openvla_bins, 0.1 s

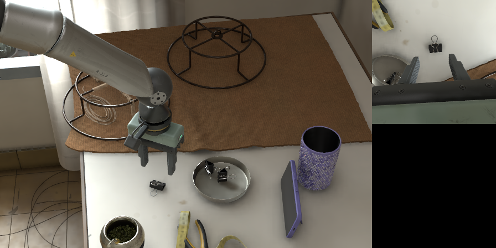R -62 89 1372, 1 73 69, -92 -27 30, 55. Camera 1090, -1 -72 -69

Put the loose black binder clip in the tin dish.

128 128 128 128 128 128 127
